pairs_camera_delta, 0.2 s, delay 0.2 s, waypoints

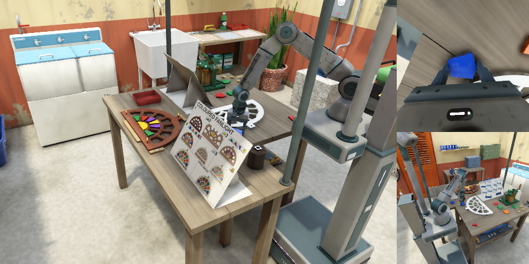R 207 -5 1621, -3 84 54, -95 -19 24, 66. Base. Camera 870, 3 -85 -53

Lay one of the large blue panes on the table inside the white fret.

position x=+1 y=+1 z=+0 rotation rx=-0.2 ry=+0.2 rz=+0.2 grip=-11 | base forward=+0 left=+0 turn_left=+0.0
